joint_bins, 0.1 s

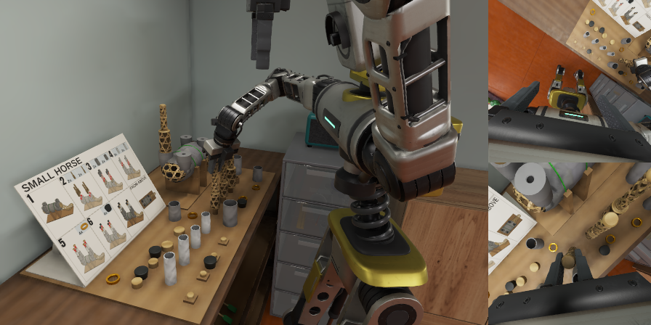R joints 86 77 -104 129 -124 84 110, 366 -356 176, 23 -30 -93, -80 -60 0, 21. L joints 155 22 -101 91 -30 104 -109, 274 56 582, 0 0 -100, 0 -100 0, 110. Torso joints 465. Base. Camera 333 674 648, -6 -92 -40, -100 5 3

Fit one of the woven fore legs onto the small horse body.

132 130 132 130 134 133 125 38 128 128 128 128 128 128 128 255 128 128 128 128
